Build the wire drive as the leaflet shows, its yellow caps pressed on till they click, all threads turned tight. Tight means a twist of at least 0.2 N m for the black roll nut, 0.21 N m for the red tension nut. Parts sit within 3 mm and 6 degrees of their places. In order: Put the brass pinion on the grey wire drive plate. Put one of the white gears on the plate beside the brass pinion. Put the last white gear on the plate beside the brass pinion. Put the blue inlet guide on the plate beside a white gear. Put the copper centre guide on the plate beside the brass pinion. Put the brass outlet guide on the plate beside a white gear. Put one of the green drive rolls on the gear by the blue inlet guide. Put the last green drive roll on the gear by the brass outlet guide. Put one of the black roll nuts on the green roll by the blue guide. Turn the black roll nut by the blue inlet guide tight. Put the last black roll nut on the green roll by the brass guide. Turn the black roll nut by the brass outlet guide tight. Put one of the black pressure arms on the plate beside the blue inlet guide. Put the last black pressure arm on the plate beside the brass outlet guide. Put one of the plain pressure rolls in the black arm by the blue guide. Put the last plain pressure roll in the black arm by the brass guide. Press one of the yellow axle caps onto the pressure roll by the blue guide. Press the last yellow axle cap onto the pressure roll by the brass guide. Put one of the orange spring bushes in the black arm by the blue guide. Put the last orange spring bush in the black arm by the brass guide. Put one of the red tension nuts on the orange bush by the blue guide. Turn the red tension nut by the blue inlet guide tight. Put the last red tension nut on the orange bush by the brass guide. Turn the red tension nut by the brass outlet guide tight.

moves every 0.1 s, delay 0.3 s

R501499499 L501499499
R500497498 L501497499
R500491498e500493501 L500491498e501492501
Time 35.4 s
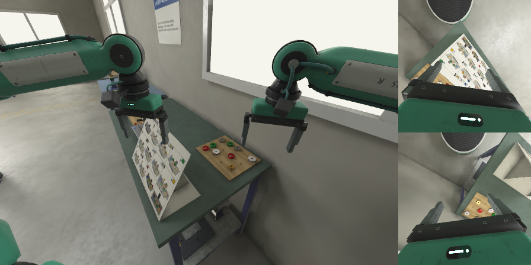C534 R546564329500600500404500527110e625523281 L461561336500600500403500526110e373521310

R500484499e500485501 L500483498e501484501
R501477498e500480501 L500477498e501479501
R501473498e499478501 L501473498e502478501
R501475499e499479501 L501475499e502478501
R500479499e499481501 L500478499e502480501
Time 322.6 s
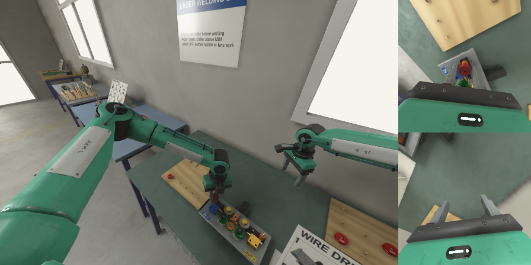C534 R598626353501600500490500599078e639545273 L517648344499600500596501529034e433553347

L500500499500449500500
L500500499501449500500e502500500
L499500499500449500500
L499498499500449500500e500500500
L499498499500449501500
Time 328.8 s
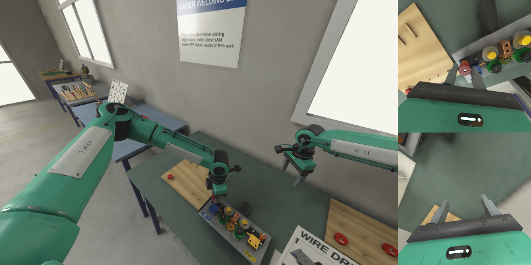C534 R598627353501600500490500599078e639546273 L517649344500600501523501403034e434553347

L499499499500449500500e503501500
L499499499500449500500
L499499499500449500500
L499500499500449500500e502500500
L499499499500449500500
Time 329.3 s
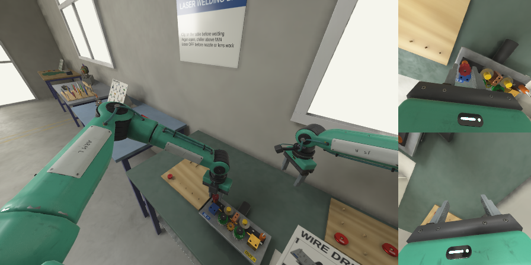C534 R598627353501600500490500599078e639545273 L517648344499600501592501461034e434553347

L499499499500449500500
L499499499500449501500e500503501
L499499499500449501500e503501501
L500499499500449500500
L499501499500448500500e500502500
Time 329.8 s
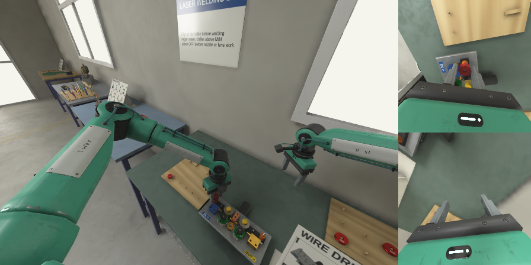C534 R598626353501600500490500599078e639545273 L517648344499600500583500555034e433553347

L499499500500448500500
L499499499500449500500e501500500
L499499499500449500500
L499499499500449500500e502500500
L499499499500449500500
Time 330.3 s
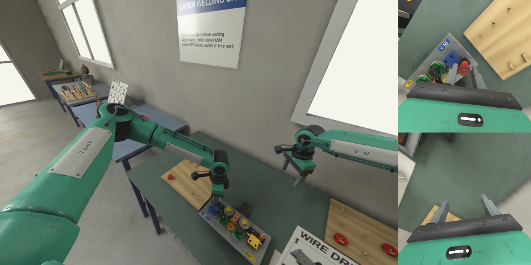C534 R598628353501600500490500599078e639546273 L517649344499600500500500600034e434554347

L499499499500449500500
L499499499500449500500e502500500
L499499499500449500500
L500499499500449500500
L499499499500449500500e502500500
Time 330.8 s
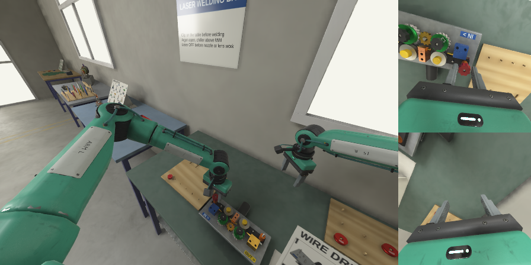C534 R598627353501600500490500599078e639546273 L517649344500600500417500556034e433554347

L499499499500449500500
L499499499500449500500
L499500499500449500500e503500500
L499499500500452500500
L499498500500470500500
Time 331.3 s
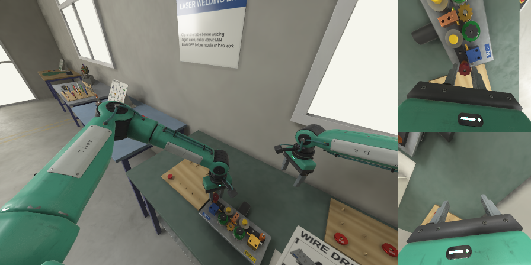C534 R598627353501600500490500599078e639546273 L517649344500600500407500462034e434552347

L499499499
hold
L499500499500500500482
hold
hold
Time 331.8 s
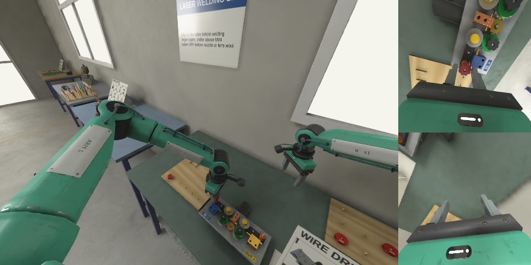C534 R598627353501600500490500599078e639545273 L517648344500600500442500419034e434552347

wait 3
L499499499500523500500
L499499499500546500500e502500500
L499499499500553499500
L499499499500553499500
L499499499500553499500e501501500
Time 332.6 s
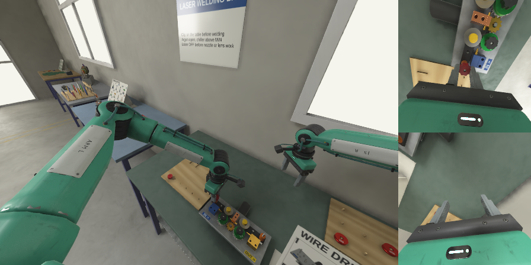C534 R598627353501600500490500599078e639545273 L517649344500600500431500428025e434552347

L499499499500553499500
L499499499500553499500
L499499499500553499500e501502500
L499499499500553499500
L499499499500554499500e499503501
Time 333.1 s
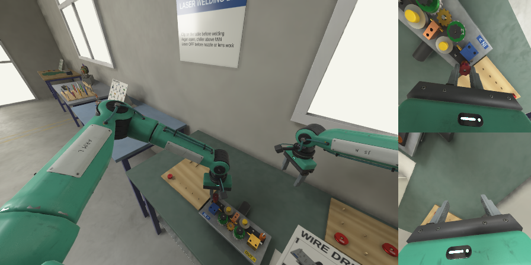C534 R598627353501600500490500599078e639545273 L517648344499600500402499521025e434552347

L499499499499554499500
L498499499499553499500e500501500
L498499499499553499500
L498499499499553499500
L498499499499553499500e500501500
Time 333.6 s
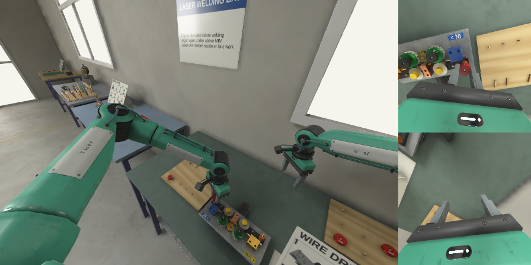C534 R598628353500600500490500599078e639546273 L517650344499600500467499594025e434554347

L498499500499553500500
L498499500500553500500
L498499500500553500500e501501500
L498499500500554500500
L499499500500551500500e502499500
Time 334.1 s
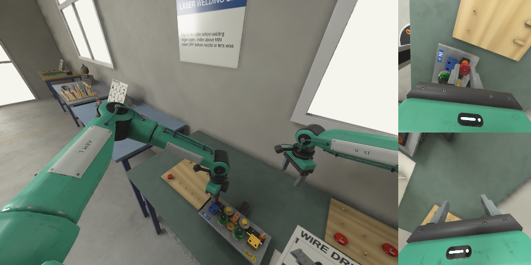C534 R598627353501600500490500599078e639545273 L517649344499600500563500578025e434553347

L499499500500540500500
L499499500500528500500
L499499500500523500500
L499499500500522500500
L499499500500522500500e502499500
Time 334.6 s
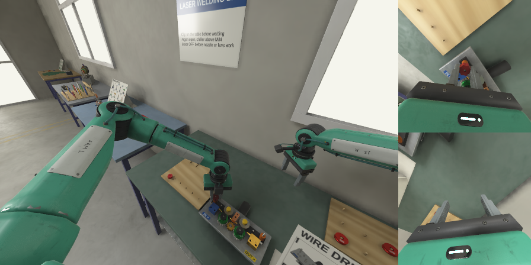C534 R598626353501600500490500599078e639545273 L517648344499600500600501496025e434553347

L499499500500521500500
L499499500500513500500
hold
hold
L499499500500501500510
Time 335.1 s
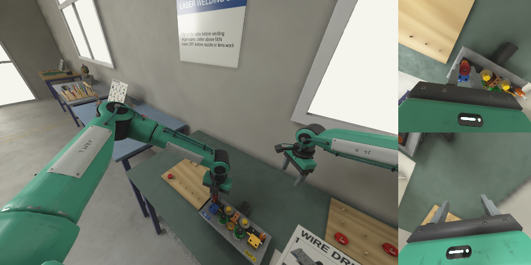C534 R598626353501600500490500599078e639545273 L517648344499600500590501456025e434553347

L499499500500501499508
hold
hold
hold
L500497499
